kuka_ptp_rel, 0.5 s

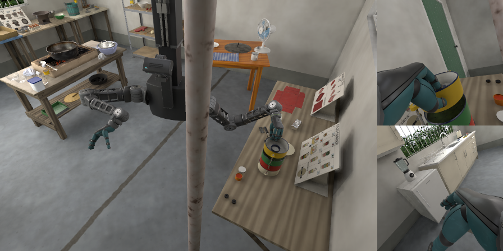R joints 97 69 -90 140 -141 103 -11, 504 -286 297, 81 17 -55, 13 -98 -12, 96, tips 15 -12 123, 21 106 124, 4 106 125, -13 107 122. L joints -28 24 105 105 93 -97 -31, 104 689 219, 52 -11 -85, -82 -34 -46, 0, tips 16 -38 124, 21 -54 124, 4 -52 125, -12 -58 121. Torso joints 254. Base. Camera 1209 429 1219, -72 -19 -66, -25 97 -1

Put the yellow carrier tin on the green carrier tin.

R: PTP_REL {A1 0.02, A2 0.08, A3 0.01, A4 -0.01, A5 0.00, A6 -0.05, A7 -0.08}
L: PTP_REL {A1 0.98, A2 -1.40, A3 -0.36, A4 -0.40, A5 0.14, A6 0.38, A7 -1.54}
